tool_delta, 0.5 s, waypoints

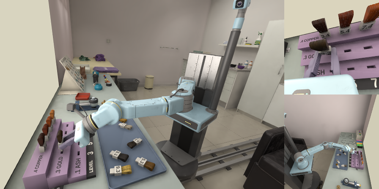R -248 350 407, -80 50 -31, -36 0 93, 28. Base. Camera 1215, 3 35 94, 100 -9 0

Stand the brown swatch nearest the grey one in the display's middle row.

R499500500500500500492 B500500500
